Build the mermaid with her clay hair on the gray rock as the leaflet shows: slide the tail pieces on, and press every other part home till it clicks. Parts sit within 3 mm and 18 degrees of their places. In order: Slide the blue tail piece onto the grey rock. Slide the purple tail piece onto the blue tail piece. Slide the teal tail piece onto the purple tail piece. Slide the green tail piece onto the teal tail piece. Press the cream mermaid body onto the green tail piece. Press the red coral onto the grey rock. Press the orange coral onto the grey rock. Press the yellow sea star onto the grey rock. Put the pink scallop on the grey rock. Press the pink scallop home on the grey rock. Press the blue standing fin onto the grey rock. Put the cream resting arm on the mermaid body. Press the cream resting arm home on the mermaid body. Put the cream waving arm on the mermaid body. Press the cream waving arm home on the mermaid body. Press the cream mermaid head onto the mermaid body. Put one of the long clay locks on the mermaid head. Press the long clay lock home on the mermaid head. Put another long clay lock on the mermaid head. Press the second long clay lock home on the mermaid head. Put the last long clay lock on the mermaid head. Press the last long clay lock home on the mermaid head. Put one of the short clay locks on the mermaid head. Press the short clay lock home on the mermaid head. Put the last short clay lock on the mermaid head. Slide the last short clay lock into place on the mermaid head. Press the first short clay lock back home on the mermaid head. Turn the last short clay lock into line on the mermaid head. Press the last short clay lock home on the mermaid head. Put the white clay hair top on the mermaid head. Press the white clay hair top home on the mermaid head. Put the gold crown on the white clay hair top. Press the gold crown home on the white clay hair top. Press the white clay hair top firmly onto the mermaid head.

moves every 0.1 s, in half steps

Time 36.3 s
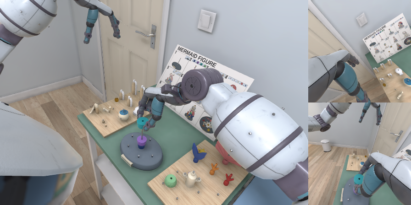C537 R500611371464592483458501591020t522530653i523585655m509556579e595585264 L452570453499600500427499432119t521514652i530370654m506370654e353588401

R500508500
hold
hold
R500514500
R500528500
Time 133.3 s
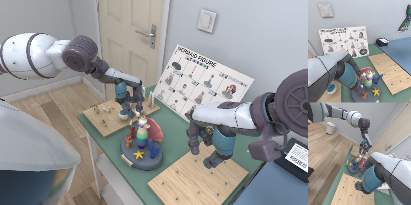C537 R535584318500600500447500585007t521539653i524578655m509554593e598549196 L492608378527588462424495435000t521455653i525431654m508445579e346586396

L503502497511494515500t503489497m500499500
L503506497506496508500
L500508500
L498506501501500502500
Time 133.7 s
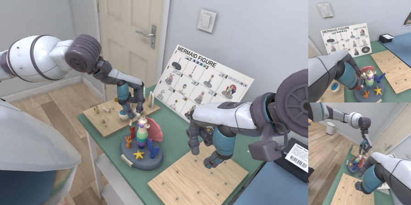C537 R535584318500600500447500585007t521539653i524578655m509554593e598549196 L493609378522592467426494433000t521455653i525431654m509444579e352592399

L500506500
L502508499
L500508500
L498508501
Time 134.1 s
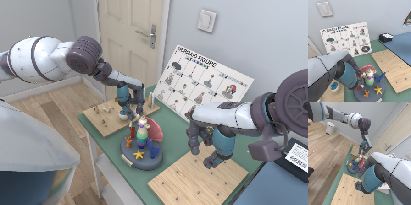C537 R535584318500600500447500585007t521539653i524578655m509554593e598549196 L493610378522592467426493433000t521455653i525431654m509444579e352592399

hold
L500500500
hold
hold
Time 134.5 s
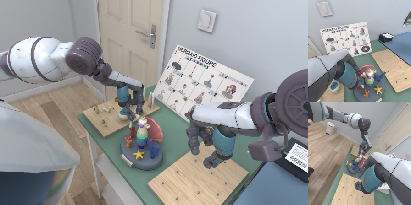C537 R535584318500600500447500585007t521539653i524578655m509554593e598549196 L493611378522592467426493433000t522455653i525431654m509444579e352592399

hold
hold
hold
L501498502t502490497i501507498
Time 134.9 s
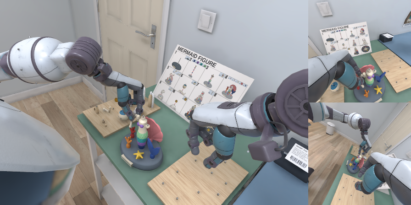C537 R535584318500600500447500585007t521539653i524578655m509554593e598549196 L493611378522592467426493433000t522455653i525431654m509444579e352592399

Lt501496499i500503499
L500496500t500501500i500500499
Li500499500
L500496500t500501500
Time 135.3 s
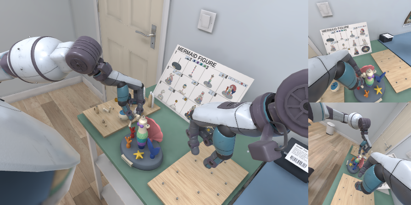C537 R535584318500600500447500585007t521539653i524578655m509554593e598549196 L493610378522592467426493433000t521457653i524430654m509444579e352592399

L500496500i500499500
L500490500t501502500i500498500
L500484500499500503500t501506500i499493500m500500502
L507482501497498514500t500506500i499493500m500502505
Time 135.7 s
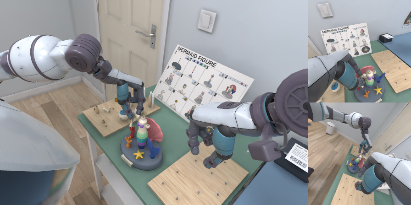C537 R535584318500600500447500585007t521539653i524578655m509554593e598549196 L493608378521592467426493433004t522459653i524427654m509444579e353593400

L514484503497498528500t500504500i499494500m500502509
L522488501492496543500m500501505
L525490502490496552500m500500503
L524492500490498557500m500500503e664498547
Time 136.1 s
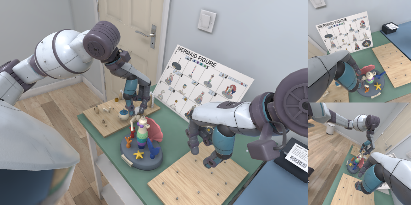C537 R535584318500600499447501585007t521539653i524578655m509554593e598549196 L495605379498593462433471432010t522463653i523421654m509446586e380601410

L524496500491498554500e635468535
L522500501492498547500m500500503e600454524
L519504503494498535500m500500503e572458515
L514506503496500521500e536470508
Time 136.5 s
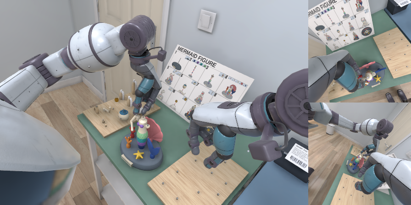C537 R535584318500600500447500585007t521539653i524578655m509554593e598549196 L498605379470585456448447433010t522463653i523421654m509446590e401594415

L510508502m500500503e517480504
L504504500501500502500m500499502e501482502
Le492482501
L500500500
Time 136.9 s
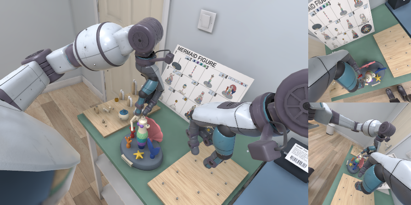C537 R535584318500600500447500585007t521539653i524578655m509554593e598549196 L499606379466583456450444434010t522463653i523421654m509446593e403590416

Le494484501
hold
hold
L500500500
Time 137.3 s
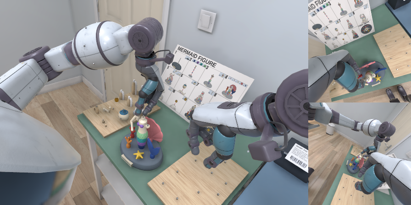C537 R535584318500600500447500585007t521539653i524578655m509554593e598549196 L499606379466583456450444434010t522463653i523421654m509445593e402588416

hold
L500498500
L502488504e498480501
L503474507e492456501
L506456513e492436501
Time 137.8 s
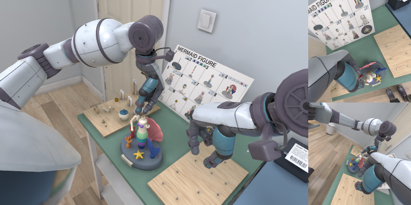C537 R535584318500600500447500585007t521539653i524578655m509554593e598549196 L500603380466583456450444434010t522463653i523421654m509445593e401584416

L502442519e491428499
L487428525505500496500e469416494
L466426528509500492500e440412487
L434456520518500486500e403442477
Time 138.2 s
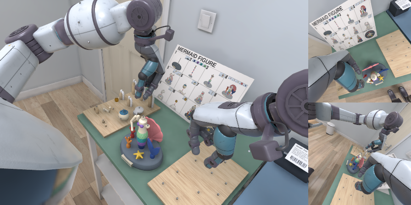C537 R535584318500600500447500585007t521539653i524578655m509554593e598549196 L498590385468585458449448432010t522463653i523421654m509445593e395567415

L415502504523500483500e377488472
L433548485522500484500
L470576471516498487500
L514584466
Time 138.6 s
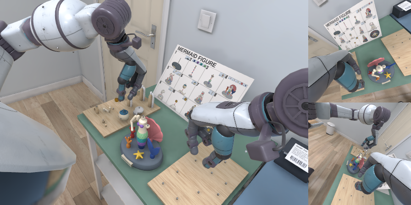C537 R534584318500600500447500585007t521539653i524578655m509554593e598549196 L485597383479593471444464425010t522463653i523421654m509445593e375568410

L541576465
L547558469500500500500
L540542476e544504511
L524526485
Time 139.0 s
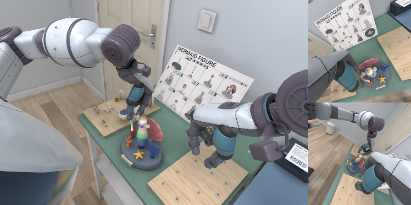C537 R535584318500600500447500585007t521539653i524578655m509554593e598549196 L493610377479594472444465425010t522463653i523421654m509445593e383571413

L514512492
L507506495
L504502498
hold
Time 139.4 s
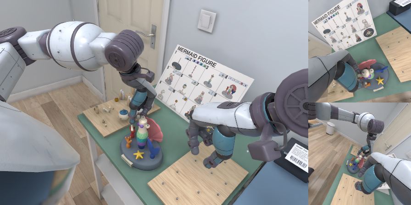C537 R535584318500600500447500585007t521539653i524578655m509554593e598549196 L495612376479594472444465425010t522463653i523421654m509445593e385571413

hold
L500500500
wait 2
L499500503
hold
L497500503
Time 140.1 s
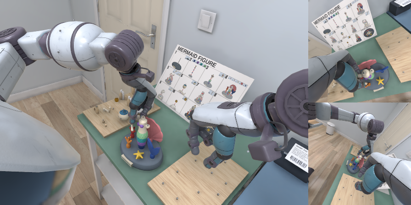C537 R535584318500600500447500585007t521539653i524578655m509554593e598549196 L495612376480594472444465425010t522463653i523421654m509445593e385571413

hold
L499500503
L499500503
L497500503
